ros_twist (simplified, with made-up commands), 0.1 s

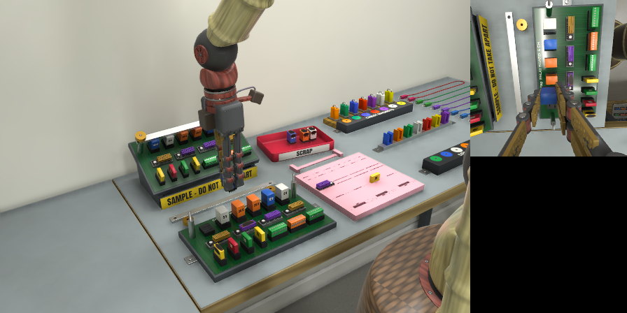R 533 123 131, 0 -2 -100, -100 3 0, 26. Base. Camera -160 514 589, 77 -45 -46, -53 -84 -6

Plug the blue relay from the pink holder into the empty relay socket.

twist: {linear: {x: -0.020, y: 0.185, z: -0.087}, angular: {x: 0.03, y: 0.01, z: 0.00}}
gripper: {position: 0.016}
cmd_vel: {linear: {x: 0.000, y: 0.000}, angular: {z: 0.00}}
